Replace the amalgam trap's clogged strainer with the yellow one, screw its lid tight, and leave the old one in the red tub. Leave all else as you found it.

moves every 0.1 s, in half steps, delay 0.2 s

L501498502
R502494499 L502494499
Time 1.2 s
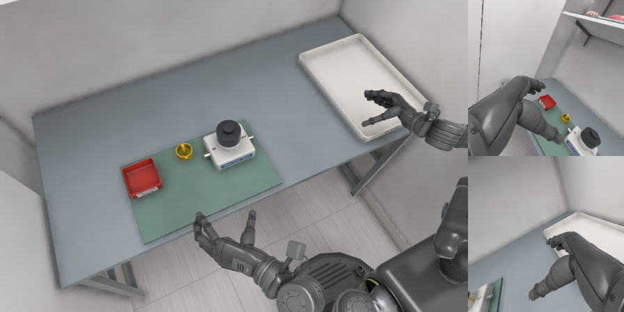C561 R604689397416550524525495597096t515488623i521606624m504606625r487607622l472604602e704706376 L496660299483545588598514512096t515512623i521394624m504394625r487393622l472396602e514682194

R503480498e500486496 L503482498e505482492
R503464498501500502500e502470489 L504466495501500502500e507462488
R503452498e505456485 L504452495e504446488
R503446498e501452487 L503446498e496444498
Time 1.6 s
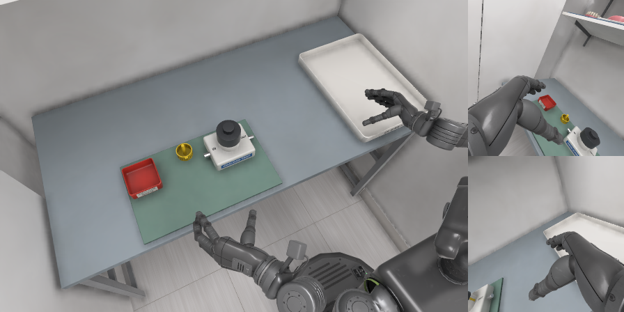C561 R604685397416549524525495597096t515488623i521606624m504606625r487607622l472604602e704703375 L496656299483544588598514512096t515512623i521394624m504394625r487393622l472396602e514678193

R502444499e498452489 L502444499e490448504
R501446502e500452488 L501446502e489450505
R499452503e503452486 L499452503e493450500
R499456503e504452488 L499452503e494450502
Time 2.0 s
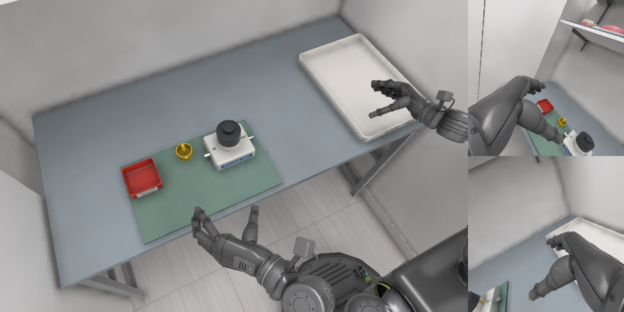C561 R604674396416549524525495597096t515488623i521606624m504606625r487607622l472604602e704693373 L497645298483544588598514512096t515512623i521394624m504394625r487393622l472396602e513667193

R501456502e502454489 L501454502e492454503
R501458502e502456489 L502456503e492456503
R501458502e502456489 L500456504e492456503
R499456503e504454491 L500454504e494454502
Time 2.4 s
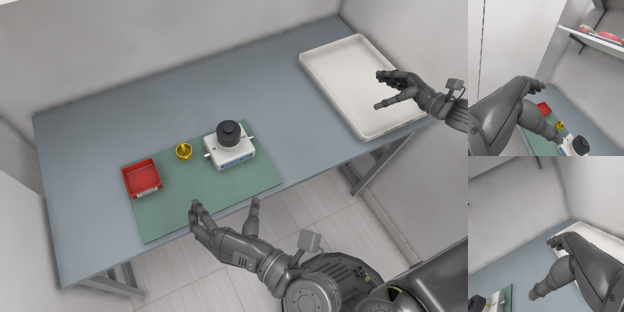C561 R604665396416549524525495597096t515488623i521606624m504606625r487607622l472604602e705684370 L497636298482544588598514513096t515512623i521394624m504394625r487393622l472396602e511658194

R500458504e502454492 L500456504e495454503
R500462504e500460493 L500460504e495458503
R500464504e500462493 L500462504499500498500e497460502
R499470503e502466492 L499470503e501460497
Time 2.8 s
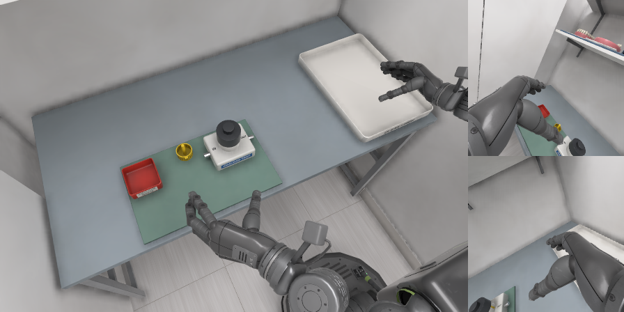C561 R604657397416549524525495597096t515488623i521606624m504606625r487607622l472604602e705675369 L497627299483544588598514512096t515512623i521394624m504394625r487393622l472396602e510649194

R501484502499500498500e503476493 L499482503e505468492
R501494502 L500492504
hold
hold
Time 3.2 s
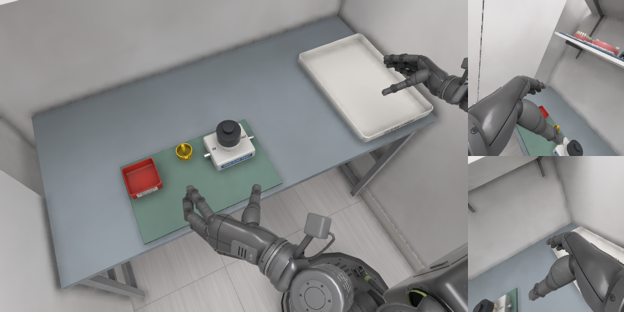C561 R604653397417550524525495597096t515488623i521606624m504606625r487607622l472604602e706670367 L496623299483545588598513512096t515512623i521394624m504394625r487393622l472396602e511642194

hold
R501498502
hold
B504504502
B511511506
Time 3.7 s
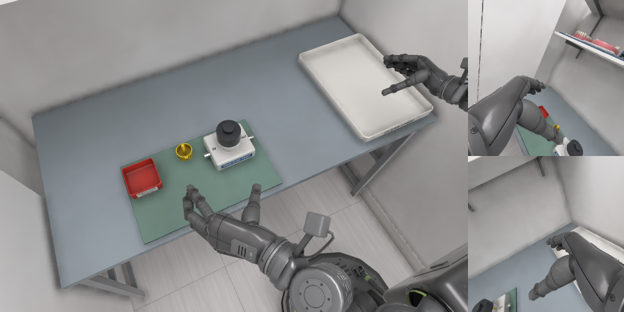C561 R604653397417550524525495597096t515488623i521606624m504606625r487607622l472604602e706670367 L496623299483545588598513512096t515512623i521394624m504394625r487393622l472396602e510643194

L497500502 B519520510
B527528514
B534536517
B539541520
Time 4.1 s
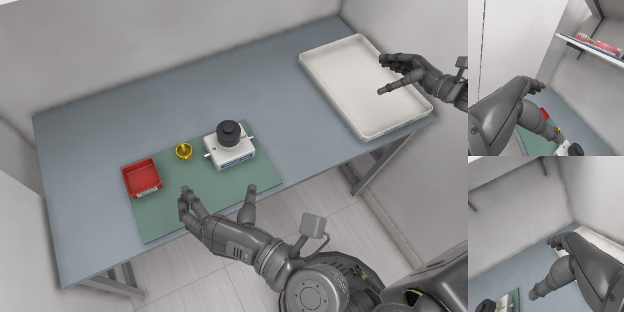C561 R596653399416549522523495597096t515488623i521606624m504606625r487607622l472604602e694670372 L490623299481544587598514514096t515512623i521394624m504394625r487393622l472396602e503643194

B543546523
B546549525
B548551525
B548551525
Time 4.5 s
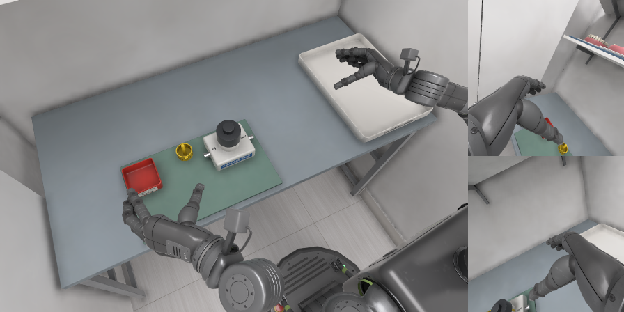C561 R563653404415550517517495598096t515488623i521606624m504606625r487607622l472604602e663670383 L464623298476545586597514520096t515512623i521394624m504394625r487393622l472396602e484643193

B547550525
B544547524
B541543521
B536538518
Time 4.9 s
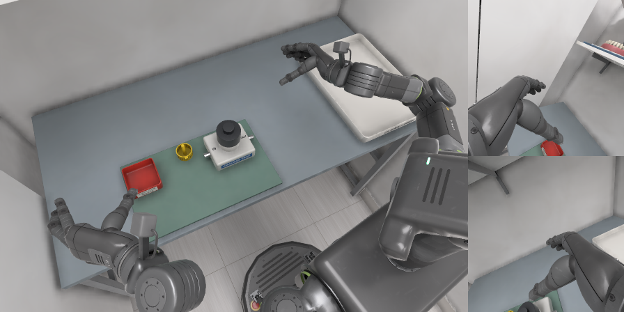C561 R525653407414550511510495599096t515488623i521606624m504606625r487607622l472604602e627670394 L434624294470545584595513527096t515512623i521394624m504394625r487393622l472396602e462643191

B530531516
B522523512
B515515508
hold
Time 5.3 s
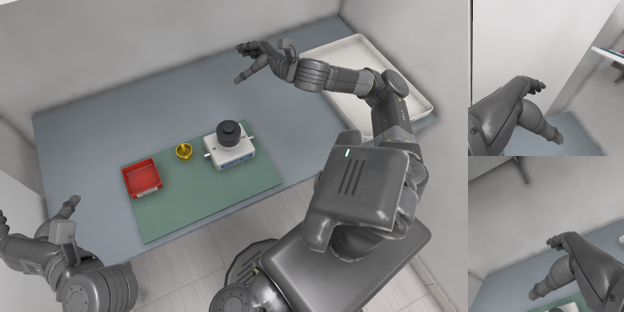C561 R498653407414550506505495600096t515488623i521606624m504606625r487607622l472604602e604670399 L412624290466545583594513532096t515512623i521394624m504394625r487393622l472396602e448643189

hold
hold
hold
hold
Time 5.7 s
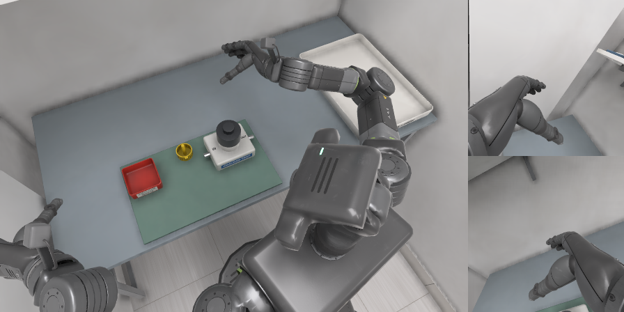C561 R495653407413550506504495600096t515488623i521606624m504606625r487607622l472604602e601670399 L410624289465545582594513533096t515512623i521394624m504394625r487393622l472396602e446643189

hold
hold
hold
hold
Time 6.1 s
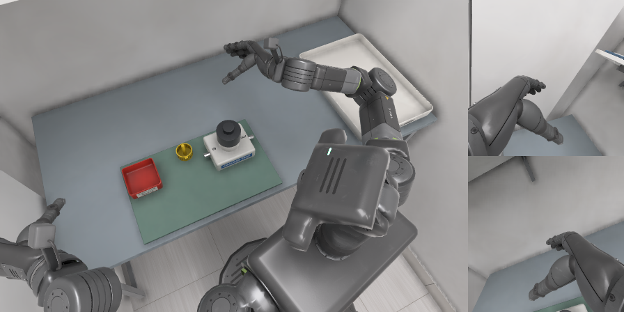C561 R494653407413550506504495600096t515488623i521606624m504606625r487607622l472604602e601670399 L410623289465545582594513533096t515512623i521394624m504394625r487393622l472396602e446643188

hold
Li499500500m500505500r500501500
Li497500500m500529496r500518501l500505503
Li495500500m501554477r501547490l503533506
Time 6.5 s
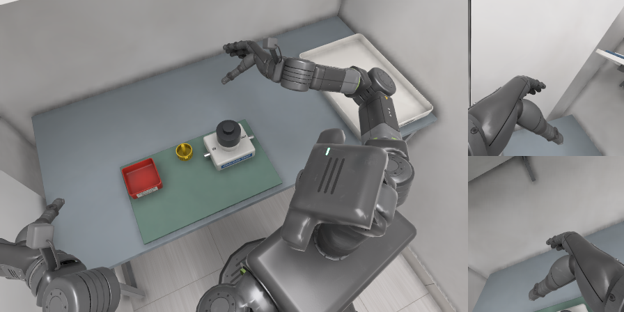C561 R495653407413550506504495600096t515488623i521606624m504606625r487607622l472604602e600670399 L410623289465545582593513533096t515512623i521394624m504394625r487393622l472396602e446643188

Li495500500m502554460r502563461l507560489
Lm502533455r502546449l507559460
Lm501511470r501520456l502532454
Ll501506468
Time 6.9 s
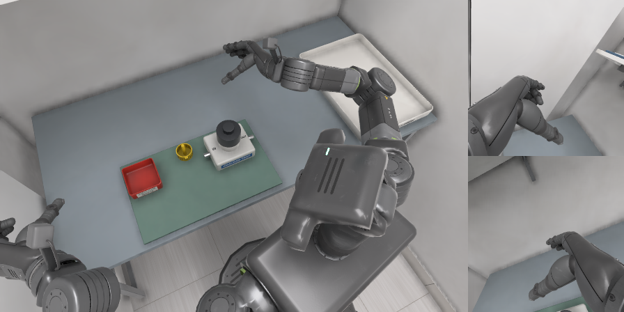C561 R494653407413550506504495600096t515488623i521606624m504606625r487607622l472604602e600670399 L410623289465545582593513533074t515512623i516395624m505451596r489451600l477443603e446643188

Lm500501496r501500493l500499489
Ll501500498
Lr500500499l501500498
Lr500500499
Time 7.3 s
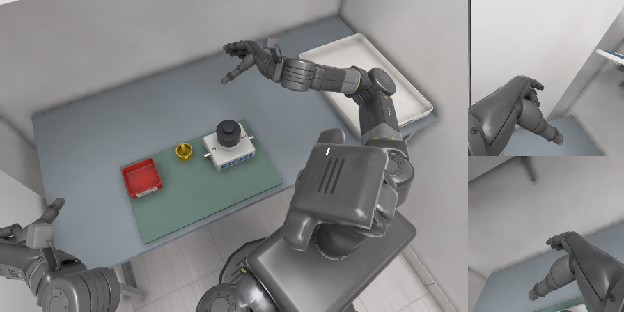C561 R494653407413550506504495600096t515488623i521606624m504606625r487607622l472604602e601670399 L410623289465545582594513533071t515512623i515395624m506457574r490460567l479461561e446643188

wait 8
R519514511502494485500t500504501i500497501m500496500r500496500l500497502 L512504526494512499500t500496501i500509502
R539528520506488468500t500509501i500491501m500491500r500491500l500493504 L523512552487526499500t500491502i500515502
R549542521507490451500t500511501i500489501m500488500r500488500l500491504 L534528580482540497500t500489501i500516501
R544548510505502440500t500512500i500488500m500488500r500488500l501491504 L540544596479548497500t500487500i500512500
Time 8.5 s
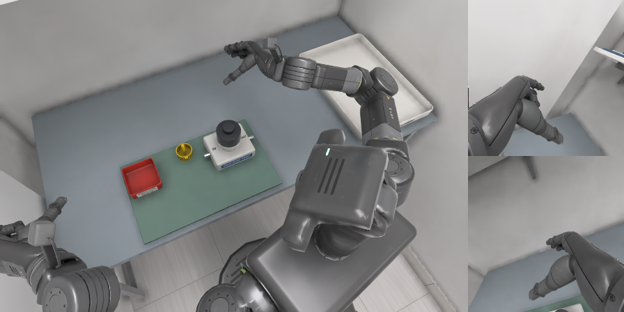C561 R498656408419558504499493600095t515492624i521602625m504602625r488603622l472602604e605668399 L412625293472548583596514525064t515508624i515403625m506457574r490460566l479461560e442644192

R527546497498534444500t500512500i500489500m500488500r500488500l501492503e436448519 L542562604476552496500t500489500i500511500e417578608
R507534488495568458500t500512500i500489500m500488500r500488500l500491502e391420522 L540572600479548497500t500489500i500512500e433574604
R498520485495576470500t500506500i500498500m500498500r500494500l500494502e383400513 L535566584482540497500t500488500i500512500e457552577
R495512484496566479500t501520499i500491500m500495500r500495500l500494501e407378495 L526558564486532497500t500489500i500511500
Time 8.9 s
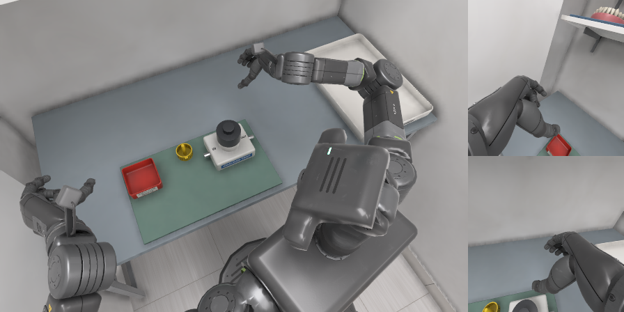C561 R505666409446583515517493598065t515507624i521587626m504587625r488587622l473590609e595658401 L422637312501561579599513489041t515494625i515419626m506457574r490460566l479461560e426658211

R499510487494558483500t500503500i500497500m500496500e428360480 L525548550487526499500t500490500i500505500
R501512487489562483500t500509500i500494500m500495500e421356462 L530554554487528499500t500491500i500504500
R498518485483576480500t499494500i500500499e402370446 L534572568485534498500t500495499i500509498m500500499r500500499l500500499
R491524482475590480500e383394435 L538590582483540496500t500501500i500502500m500499500r500501500
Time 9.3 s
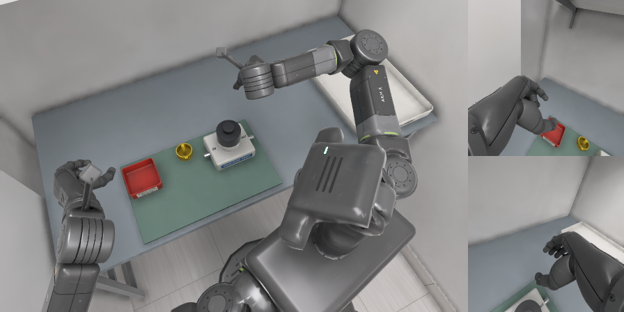C561 R505669407469590530557492582049t515517624i521581626m504582625r488582622l473584610e578632398 L428649324518568571594509468024t515481625i515428626m506457574r490460566l479461560e422665221

R485526481471596485500i500501500e384428434 L536598586482540497500t500498500r500501500
R485528481469596492500e400464443 L537602583485534498500t501488498i501509498m500500499r500500499l500500499
R487528480467596497500e417490456 L540602581490524499500t500499500i500499500m500500501r500499500l500500501
R490530478466596503500e436508470 L544604576496514500500t499500500l500500501
